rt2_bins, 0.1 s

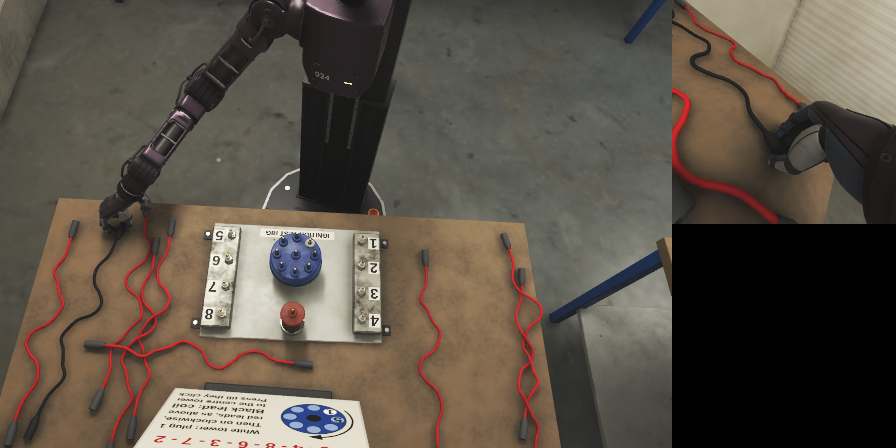R 505 -451 834, 26 8 -96, 52 -85 7, 21, tips 13 20 105, 20 56 106, 5 52 105, -9 34 56, -18 33 51. Base. Camera 919 159 2069, -44 -5 -90, -28 96 8

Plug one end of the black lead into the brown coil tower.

0 128 128 128 128 128 128 244 128 129 128 128 128 128 128 127 128 128 128 128 128 128 128 128 128 128
